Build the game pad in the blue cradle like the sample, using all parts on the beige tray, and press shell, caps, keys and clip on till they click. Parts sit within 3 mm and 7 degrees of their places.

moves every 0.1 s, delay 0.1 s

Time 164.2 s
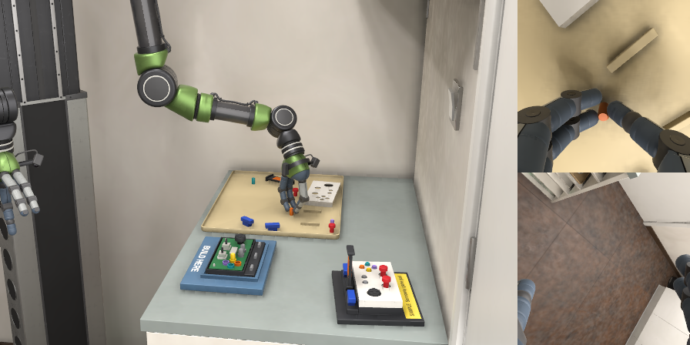C518 R376628570536582455552442437126t500425646i512574647m488574647e310570650 L524665678497600504558505418006t500512646i512490647m488489647e434582685

Lt500497499m500505498
Lt500496498m500506497
Lt500496498m500507496
Lm500508496
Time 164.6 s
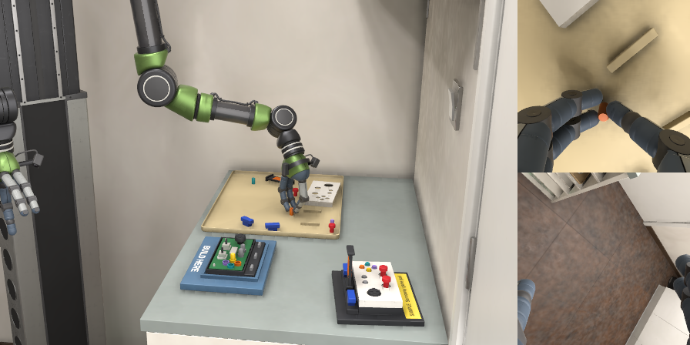C518 R376628570536582455552442437126t500425646i512574647m488574647e310570650 L524665678497600504558505418004t500511645i512490647m488490646e434582685

Lt500496499
hold
hold
L500488500
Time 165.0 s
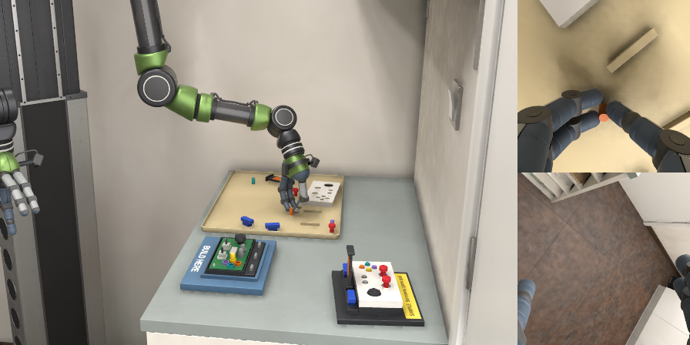C518 R376628570536582455552442437126t500425646i512574647m488574647e310570650 L524665678497600504558505418004t500511646i512490647m488490646e434582685

L499476499
L497466493499502500500
L493464484499506500500
L488466469498513501500
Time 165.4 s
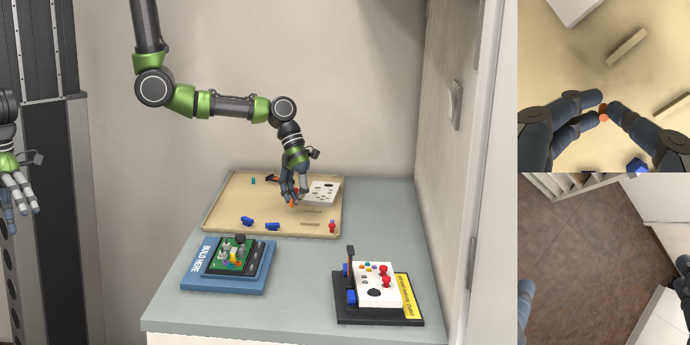C518 R376628570536582455552442437126t500425646i512574647m488574647e310570650 L524655676497600504555504417004t500511646i512490647m488490646e431582685

L484470455497520502500
L480475444496527503500
L478480437496530504500
L477485434496532504500
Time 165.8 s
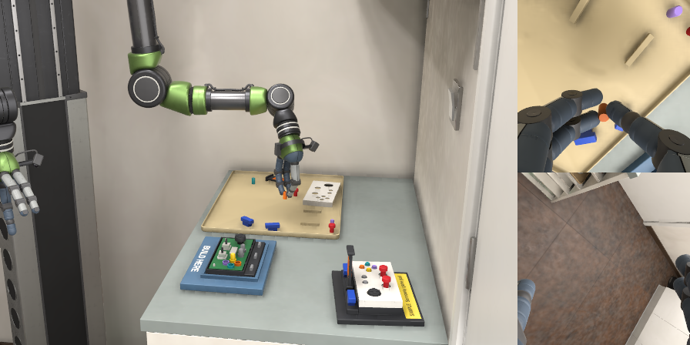C518 R376628570536582455552442437126t500425646i512574647m488574647e310570650 L517646659496600502530503405004t500511646i512490647m488490646e429582684

L477489432495533505500
L476493431495534505500
L476495430496534506500
L476498430497534506500
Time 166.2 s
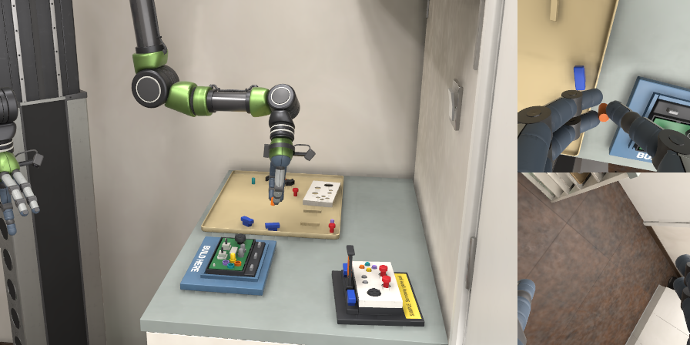C518 R376628570536582455552442437126t500425646i512574647m488574647e310570650 L509643635490600500491499400004t500511646i512490647m488490646e435581681

L477500430497534506500
L477502430497534506500
L476504429498534506500
L476508430499533506500
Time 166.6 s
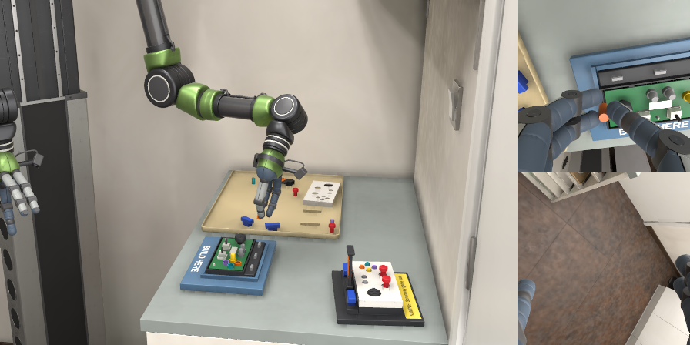C518 R376628570536582455552442437126t500425646i512574647m488574647e310570650 L501644611484599504452496412004t500511646i512490647m488490646e446579671

L477511432500532506500
L479515439500529505500
L481518447500524504500
L486521462500517503500
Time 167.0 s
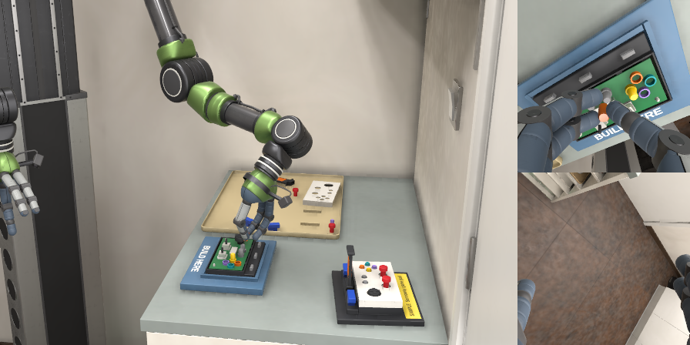C518 R376629570536582455552442437126t500425646i512574647m488574647e310570650 L493649590480597511425492434004t500511646i512490647m488490646e458570653

L490520477499510502500
L495514490
hold
L499501500
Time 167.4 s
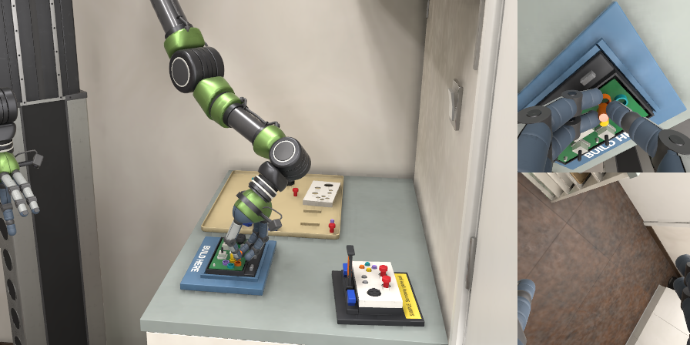C518 R376628570536582455552442437126t500425646i512574647m488574647e310570651 L491654583480597513420491441004t500511646i512490647m488490646e463564644

L499500501500500500500
hold
hold
hold
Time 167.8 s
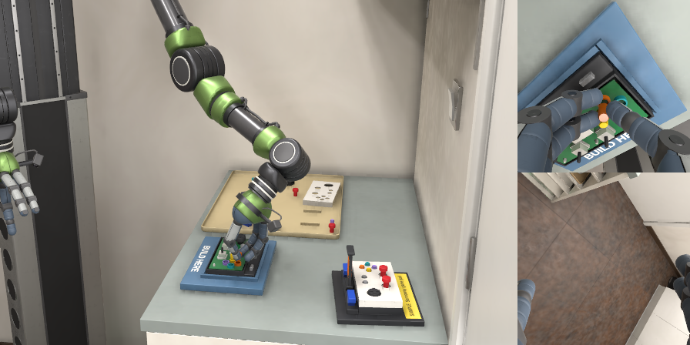C518 R376628570536582455552442437126t500425646i512574647m488574647e310570651 L491655583480597513420491441004t500511646i512490647m488490646e463563643

L499501501
L499502501499500499500
L499503501
hold
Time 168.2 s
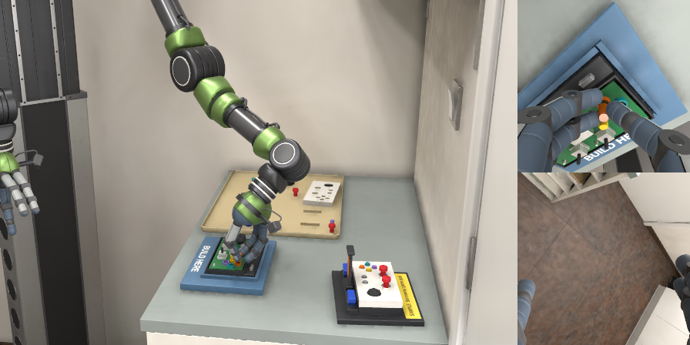C518 R376628570536582455552442437126t500425646i512574647m488574647e310570651 L491655583480597512420491441004t500511646i512490647m488490646e463564644

L500501500
L501501500500500499500
L499500501498500494500
L497500502495500488500
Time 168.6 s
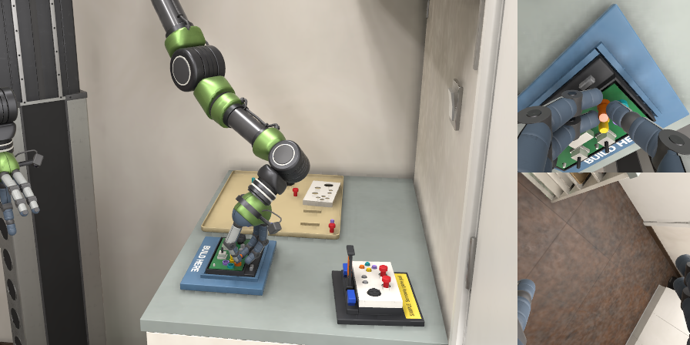C518 R376628570536582455552442437126t500425646i512574647m488574647e310570651 L491656583482598511419492441004t500511646i512490647m488490646e463564644

L494499503493500484500
L494499503493500484500
L495499503494500487500
L497500502496500491500
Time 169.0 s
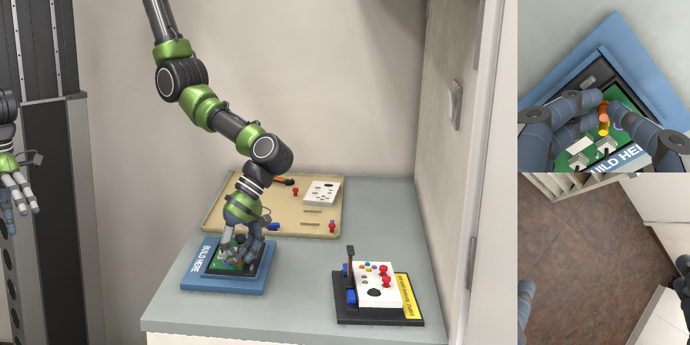C518 R376628570536582455552442437126t500425646i512574647m488574647e310570651 L490656584500600504419502442004t500511646i512490647m488490646e451573655

hold
hold
hold
hold
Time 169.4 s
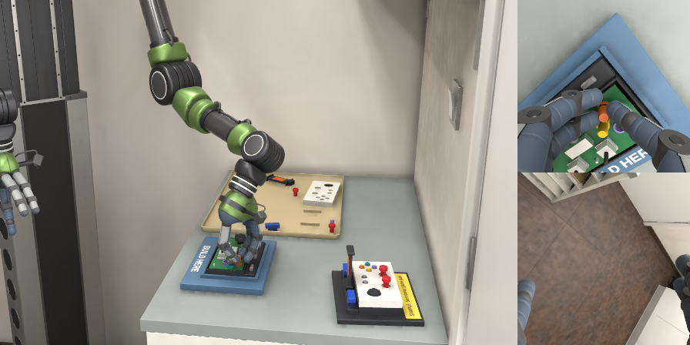C518 R376629570536582455552442437126t500425646i512574647m488574647e310570650 L490656584504600502419504442004t500511646i512490647m488490646e449575657

hold
L499495501
L499492501
L499492501
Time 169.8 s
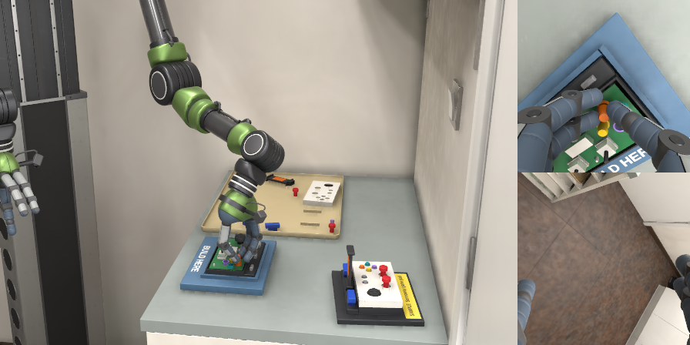C518 R376628570536582455552442437126t500425646i512574647m488574647e310570651 L489655584504600502419504442004t500511646i512490647m488490646e448575657

hold
hold
hold
L501500500501500505500
L502500500502500511500
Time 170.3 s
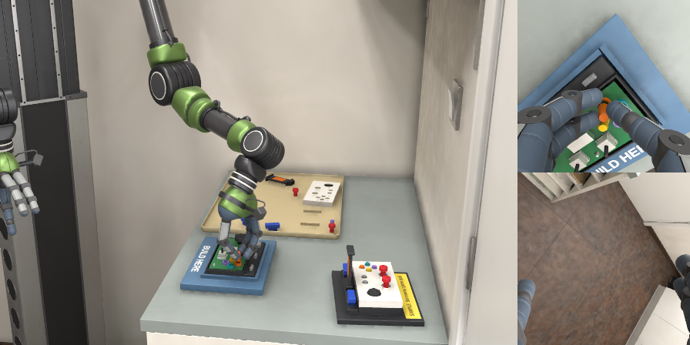C518 R376628570536582455552442437126t500425646i512574647m488574647e310570651 L489654584503600502419504442004t500511646i512490647m488490646e449575657

L503500500503499515500
L504500500503499516500
L503500500502499515500
L502500500502500512500
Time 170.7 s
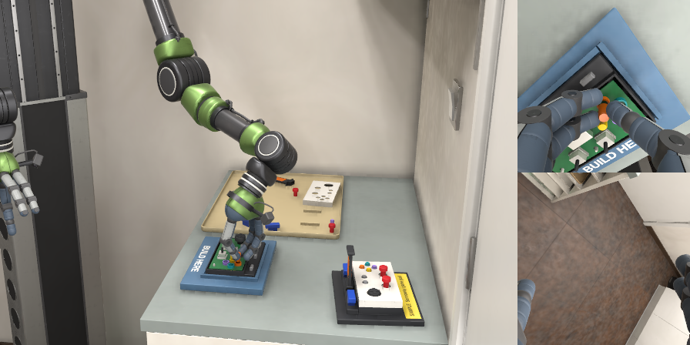C518 R376629570536582455552442437126t500425646i512574647m488574647e310570650 L490655584487599505420492441004t500511646i512490647m488490646e458569650

L500500501501500507500
hold
hold
hold
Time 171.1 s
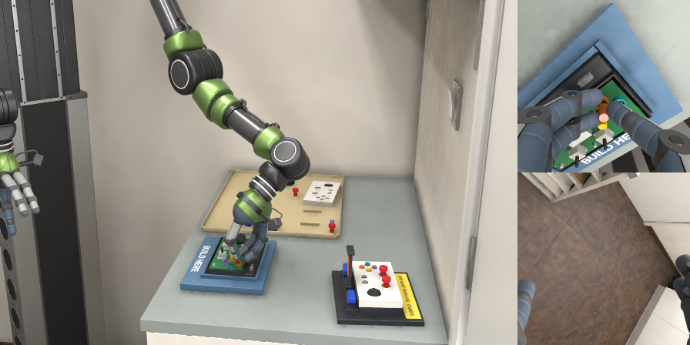C518 R376628570536582455552442437126t500425646i512574647m488574647e310570651 L490655584478597507421486441004t500511646i512490647m488490646e462566647

hold
hold
L500501501
L500502501
L500503501
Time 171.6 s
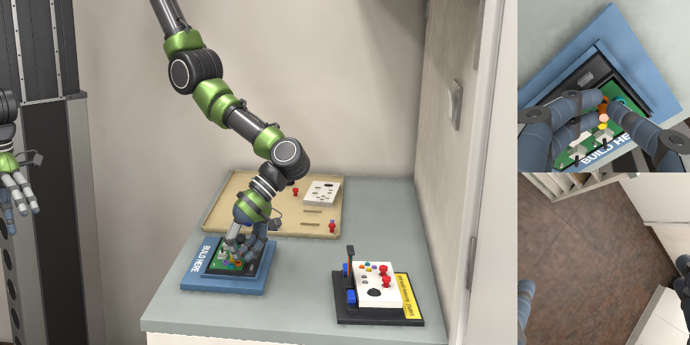C518 R376628570536582455552442437126t500425646i512574647m488574647e310570651 L490655584478597507421486441004t500511646i512490647m488490646e462566646

hold
L500501501
L500501501499500499500
L499501501497500494500
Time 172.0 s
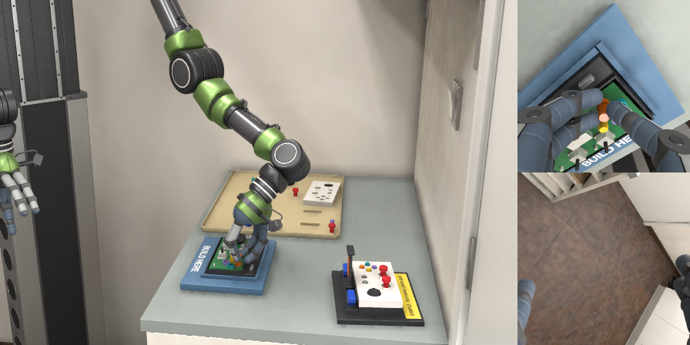C518 R376628570536582455552442437126t500425646i512574647m488574647e310570651 L491656584478597507421486441004t500511646i512490647m488490646e463565646

L497500502495500488500
L494499503493500484500
L494499503493500484500
L495499502494500487500
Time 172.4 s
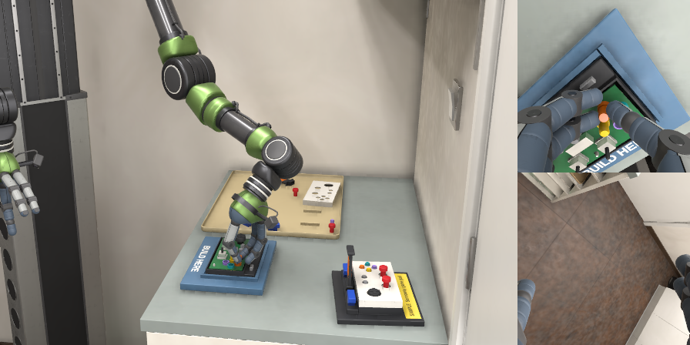C518 R376628570536582455552442437126t500425646i512574647m488574647e310570651 L490656584492600501419494441004t500511646i512490647m488490646e452573655

L497500502496500491500
L498500501
hold
hold
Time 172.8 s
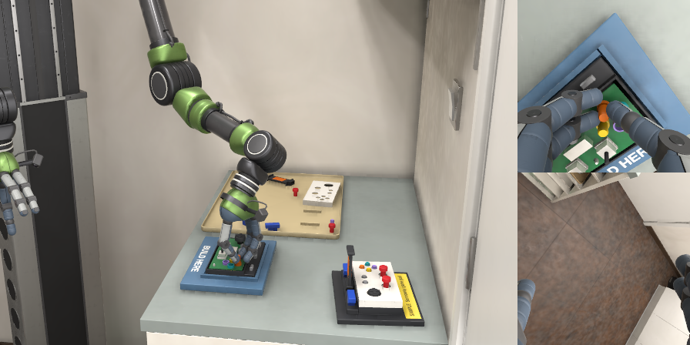C518 R376628570536582455552442437126t500425646i512574647m488574647e310570650 L489656584502600496419499441004t500511646i512490647m488490646e448575659

hold
hold
Lt500499500m500500501
Lt500499500m500500501
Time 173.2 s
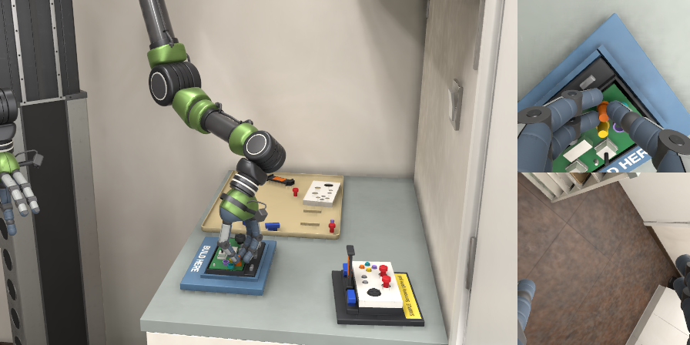C518 R376628570536582455552442437126t500425646i512574647m488574647e310570651 L489656584502600496419499442004t500511646i512490647m488490646e448576659

Lt500501500i500499500m500499500
Lt500502500i500497500m500499499
Lt500504500i500496500m500498499
Li500496500m500498499
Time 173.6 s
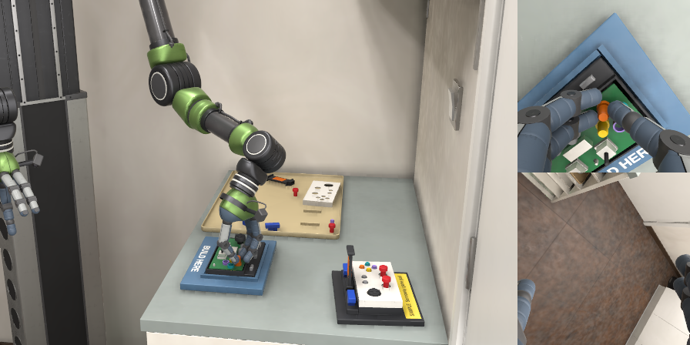C518 R376628570536582455552442437126t500425646i512574647m488574647e310570651 L489656584502600496419499442008t500513646i512488647m488488646e448575659

hold
Lm500499500
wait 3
Lt500500499
L500498501
L500495501
L499491501
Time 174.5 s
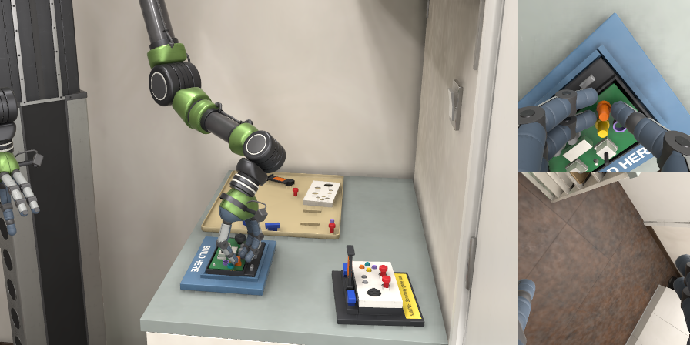C518 R376628570536582455552442437126t500425646i512574647m488574647e310570651 L489656584502600496419499442012t500515645i512486647m488486646e448576659

L499485501
L499481501
L499484501
hold
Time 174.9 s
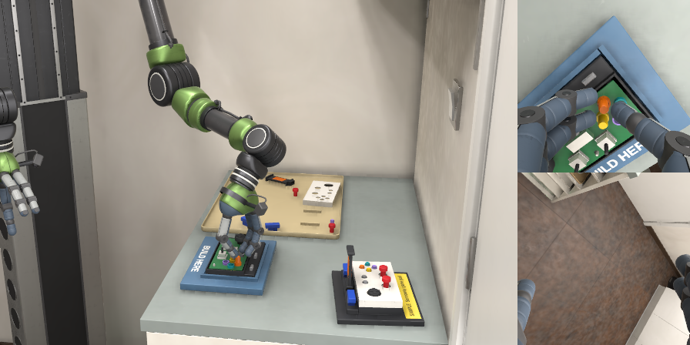C518 R376628570536582455552442437126t500425646i512574647m488574647e310570651 L489651584502600496419499442012t500515645i512486647m488486646e447576660

hold
hold
L510493510498501498500t500501500i500499500m500499500
L521486521496503496500
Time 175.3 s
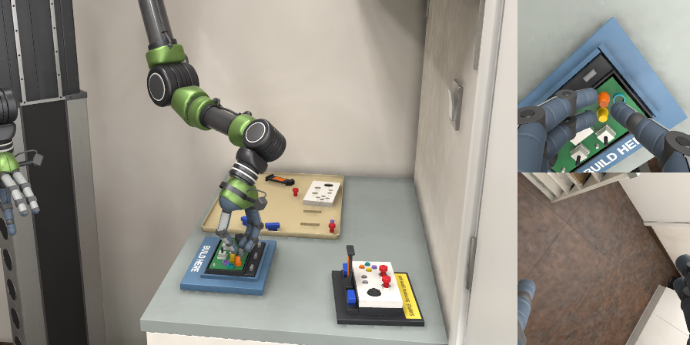C518 R376628570536582455552442437126t500425646i512574647m488574647e310570651 L490650585502600495419499442013t500515645i512486647m488486646e447576661

L533484536493505493500
L540486547492508490500
L543490556492509487500
L543492560493510485500
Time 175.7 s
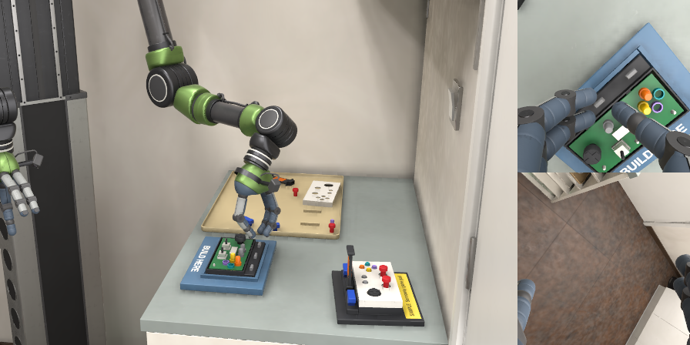C518 R376628570536582455552442437126t500425646i512574647m488574647e310570651 L503645599512598486414503448014t500516645i512485647m488485646e445579669

L540494564495510483500
L537495566497509482500
L533496569500509482500
L530497571503509482500
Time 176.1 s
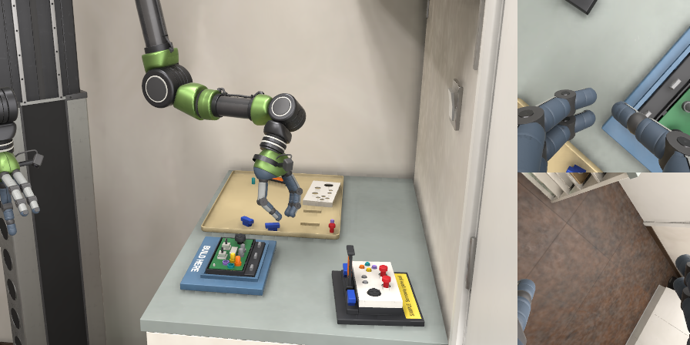C518 R376628570536582455552442437126t500425646i512574647m488574647e310570650 L518643621529593478411517458014t500516645i512485647m488485646e440581678

L525498573506509483500
L521498574509508484500
L516499575511508486500
L512499576513507487500
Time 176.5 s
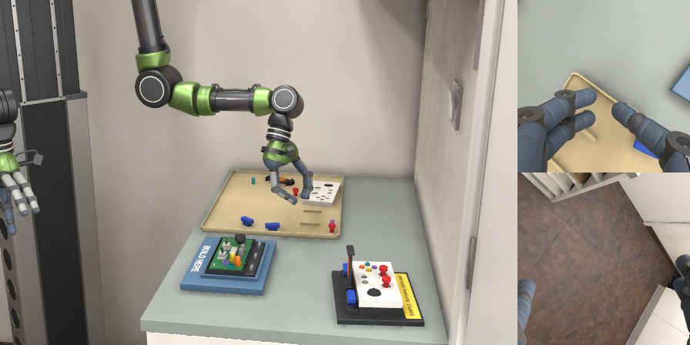C518 R376628570536582455552442437126t500425646i512574647m488574647e310570650 L526642646544588481412537469014t500516645i512485647m488485646e434582683

L507500576515507490500
L504501577517507493500
L499502577518507497500
L494502576518507501500
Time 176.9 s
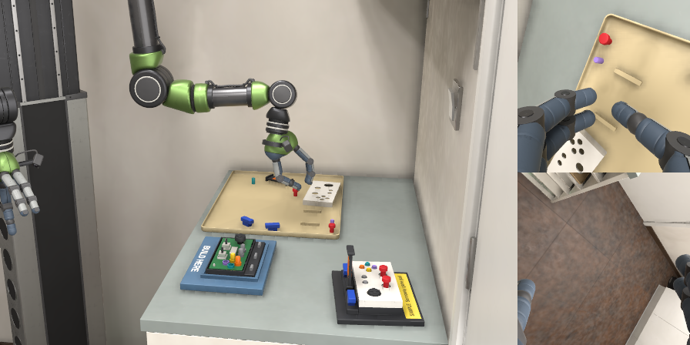C518 R376628570536582455552442437126t500425646i512574647m488574647e310570650 L529643673551586491414550485014t500516645i512485647m488485646e430582684

L489502575517508504500
L484503575517508507500
L479504574515509511500
L475505573513509514500
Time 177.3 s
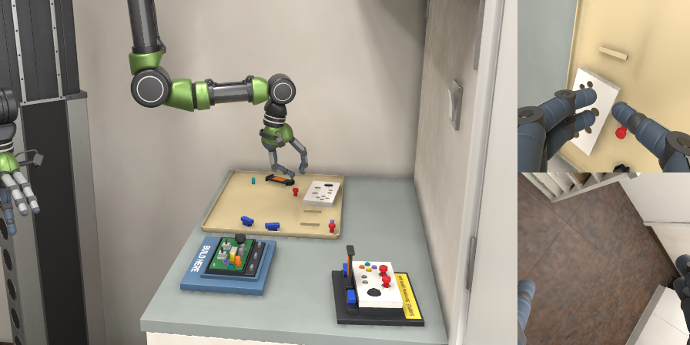C518 R376628570536582455552442437126t500425646i512574647m488574647e310570650 L524644699545589503411545503014t500516645i512485647m488485646e430582685

L471506571510510517500
L467508569508510518500
L462510565504511519500
L459512562501511519500
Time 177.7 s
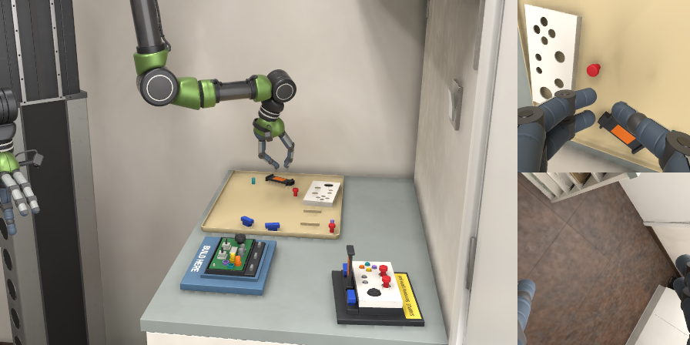C518 R376628570536582455552442437126t500425646i512574647m488574647e310570650 L513647723527596507405525518014t500516645i512485647m488485646e434582688

L458515556497511518500
L459518548496510516500
L467522536496507512500
L476523524497505508500
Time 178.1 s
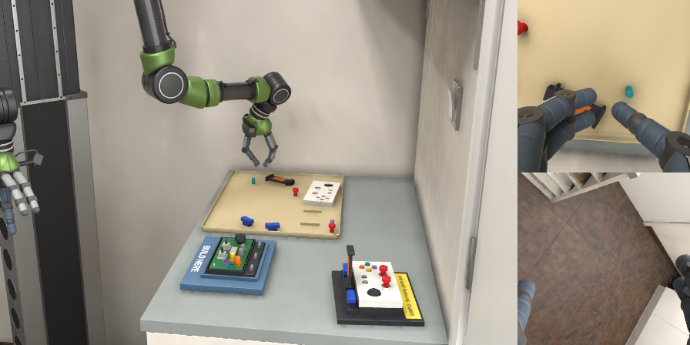C518 R376628570536582455552442437126t500425646i512574647m488574647e310570650 L500653740509600500405509529014t500516645i512485647m488485646e438581692

L486517513
hold
L498502501500501501500
hold
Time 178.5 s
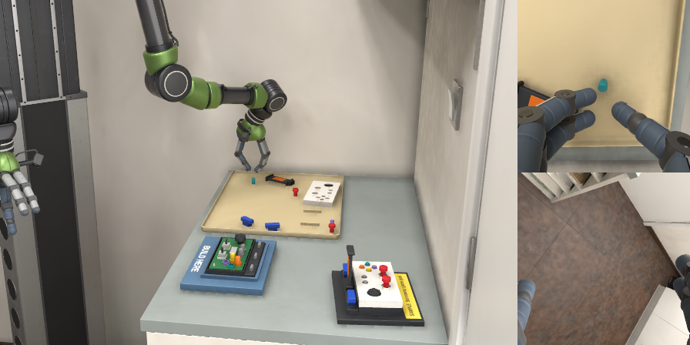C518 R376628570536582455552442437126t500425646i512574647m488574647e310570650 L496657744505600498405505531014t500516645i512485647m488485646e439581694

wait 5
L500499499
hold
hold
hold
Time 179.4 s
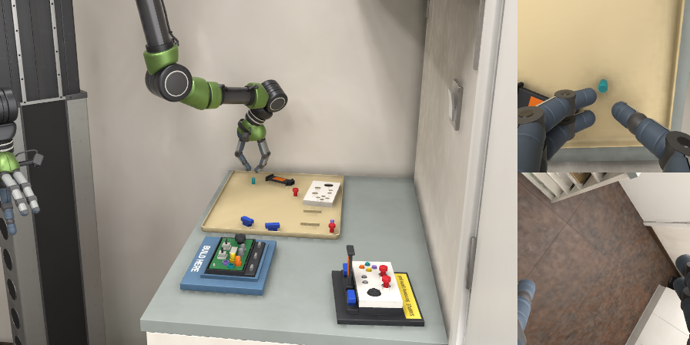C518 R376628570536582455552442437126t500425646i512574647m488574647e310570650 L496657743505600498405505532014t500516645i512485647m488485646e440580694

L500501498
L501504497
L501507497
L500510498
L500512499
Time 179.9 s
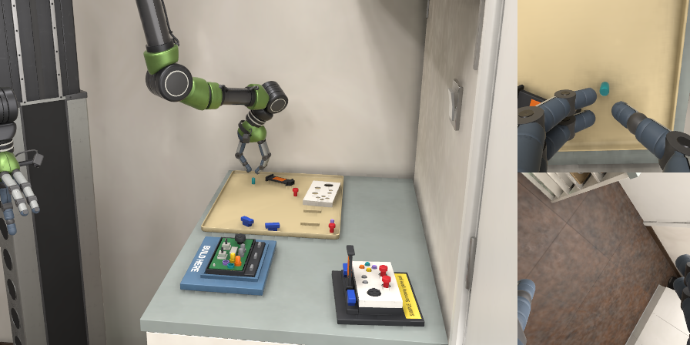C518 R376628570536582455552442437126t500425646i512574647m488574647e310570650 L497659743505600498405505532014t500516645i512485647m488485646e440580694

L500514499
L500513499
L499510499
L499506500
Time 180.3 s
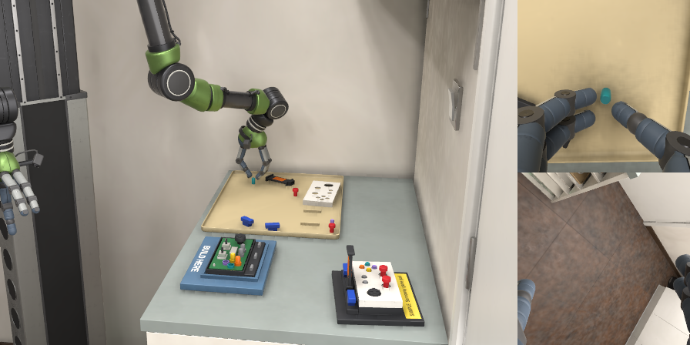C518 R376628570536582455552442437126t500425646i512574647m488574647e310570650 L497664742504600498405505532014t500516645i512485647m488485646e442580695

hold
hold
hold
Lt500495500i500506500m500505500
hold
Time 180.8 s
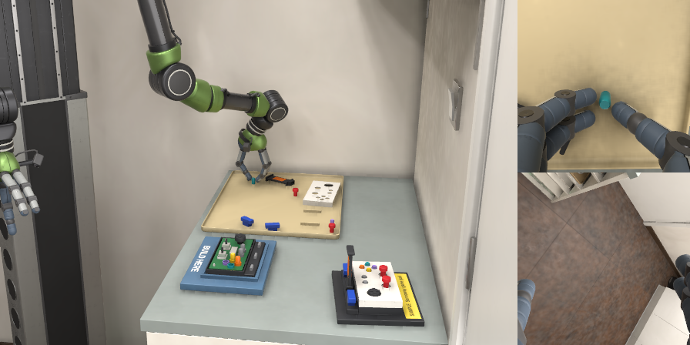C518 R376628570536582455552442437126t500425646i512574647m488574647e310570650 L497665743505600498405505532014t500516645i512485647m488485646e442580695

Li500505500
hold
Lt500497500i500503499
Lt500496501i500504499
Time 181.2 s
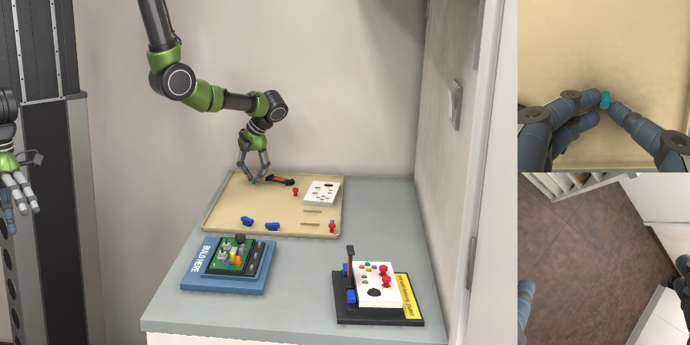C518 R376628570536582455552442437126t500425646i512574647m488574647e310570650 L497665743505600498405505532006t500512645i512489647m488490646e442580695

Lt500495500i500505498
Lt500495500i500506498
Lt500495498i500507497
Lt500496497i500509496
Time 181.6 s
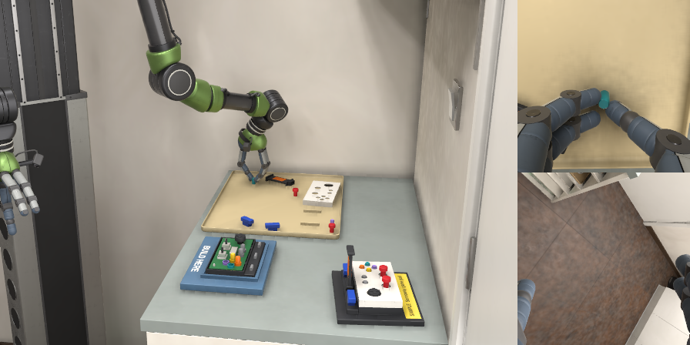C518 R376628570536582455552442437126t500425646i512574647m488574647e310570650 L497665743505600498405505532004t500510647i512489647m488490646e442580695

hold
hold
hold
hold
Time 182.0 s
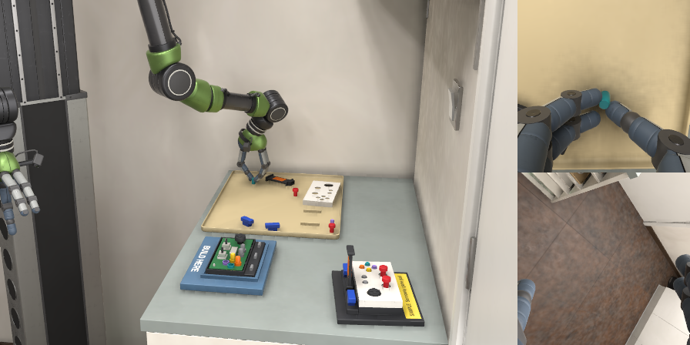C518 R376628570536582455552442437126t500425646i512574647m488574647e310570650 L497665743505600498405505532003t500510645i512490647m488490646e442580695

L499487500
L500475499
L502463497
L505457494501502499500
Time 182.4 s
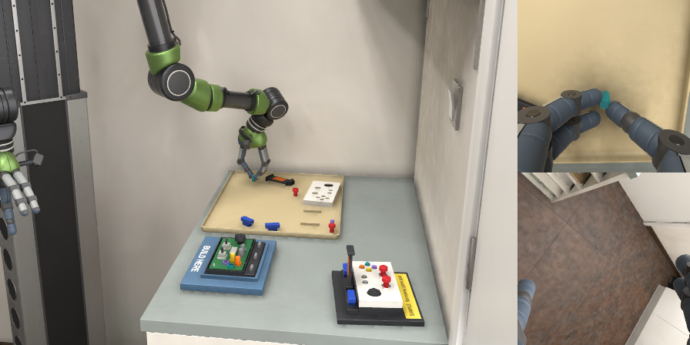C518 R376628570536582455552442437126t500425646i512574647m488574647e310570650 L497660743505600498405505531004t500510645i512490646m488490646e440580694

L512450487503508497500
L521447478504515494500
L529449466506523492500
L535453457507529490500
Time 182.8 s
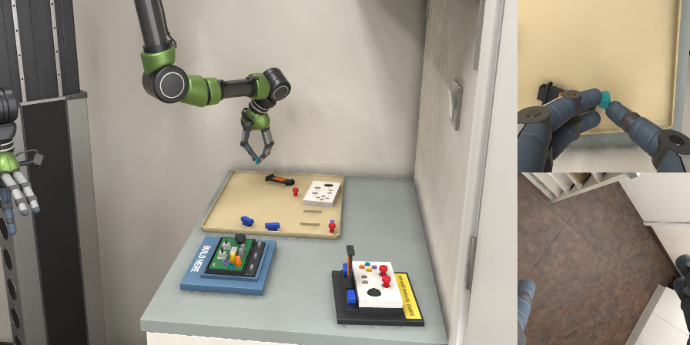C518 R376628570536582455552442437126t500425646i512574647m488574647e310570650 L502643738509600501410508542004t500510645i512490646m488490646e436581690

L537460448508534488500
L538466443508536487500
L535473438508538487500
L532478435507538487500
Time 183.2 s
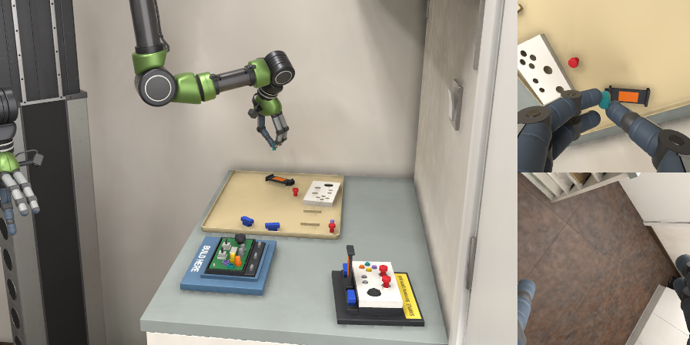C518 R376628570536582455552442437126t500425646i512574647m488574647e310570650 L515629720524597504434513574003t500510645i512490646m488490646e429582685

L528482432506539488500
L525485430505539488500
L520488428504539489500
L516491426504539490500
